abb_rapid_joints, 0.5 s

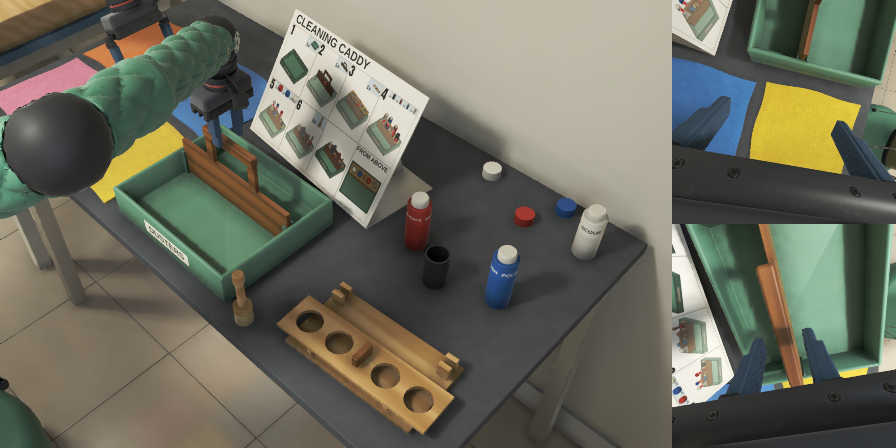R joints -53 143 47 98 117 -69 126, 814 -236 1007, 0 0 -100, -99 -16 0, 40. L joints 86 38 -74 102 95 -80 -16, 795 44 1025, 7 -40 -91, -98 -17 0, 110. Torso joints 582. Base. Camera 329 -1262 1929, 40 56 -72, 81 -59 0
T_ROB_R: MoveAbsJ [-52.9,142.8,46.9,98.4,116.9,-69.3,126.0], vmax, fine, tool0;
T_ROB_R: g_MoveTo 39.8;
T_ROB_L: MoveAbsJ [85.6,37.8,-74.2,102.0,95.5,-80.4,-16.3], vmax, fine, tool0;
T_ROB_L: g_MoveTo 110.0;
Set_torso [581.5];
Set_base [0.0,0.0,0.0];

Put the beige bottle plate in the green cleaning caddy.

T_ROB_R: MoveAbsJ [-52.0,142.9,47.2,98.0,117.8,-70.5,125.5], vmax, fine, tool0;
